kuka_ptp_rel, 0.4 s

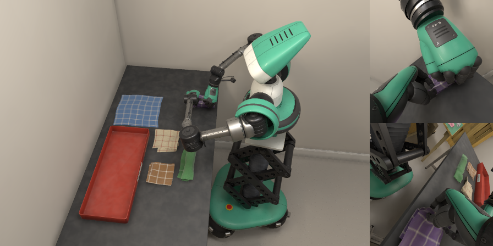R joints 67 69 -81 134 77 -61 -43, 330 -141 884, 25 -20 -95, -20 95 -26, 0, tips 14 38 124, 16 55 125, 6 44 65, -10 43 58, -21 41 53. L joints 78 27 -94 102 77 -32 -5, 411 -123 886, 2 -22 -97, -21 95 -22, 0, tips 16 -40 123, 17 -55 124, 6 -45 63, -11 -43 56, -22 -41 51. Torso joints 277. Base. Camera 14 1218 2229, 22 -64 -74, -94 -33 0

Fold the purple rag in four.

R: PTP_REL {A1 -0.64, A2 -4.75, A3 -1.22, A4 -0.22, A5 -5.19, A6 -2.06, A7 5.02}
R: GRIP(0.3)
L: PTP_REL {A1 -2.02, A2 4.04, A3 -0.18, A4 2.40, A5 0.28, A6 2.82, A7 -3.01}
